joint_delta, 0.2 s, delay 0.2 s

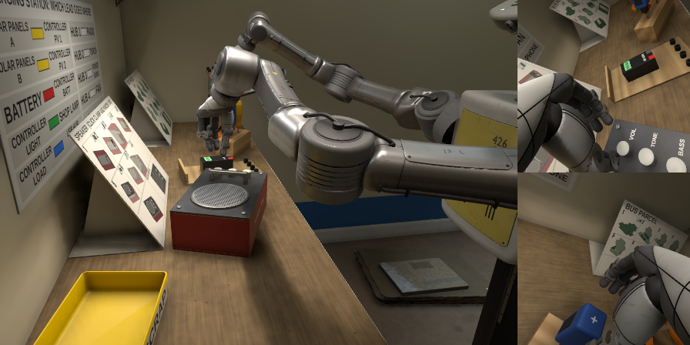R joints 55 83 -21 77 69 -87 24, 637 -682 1079, -1 1 -100, 93 -38 -1, 74, tips 11 6 134, 25 96 136, 6 96 135, -11 97 131. L joints 93 11 -58 76 71 -70 25, 654 -244 991, 0 0 -100, -53 84 0, 34, tips 14 -25 134, 26 -76 135, 7 -76 135, -11 -43 71. Torso joints 579. Base. Camera 615 645 1271, -7 -93 -36, -100 6 2

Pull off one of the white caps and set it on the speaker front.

R500500500500500500500501t500500500i500500500m500501500r500500500 L462494480507472524496489t500494499i499503500m500503499r500500500
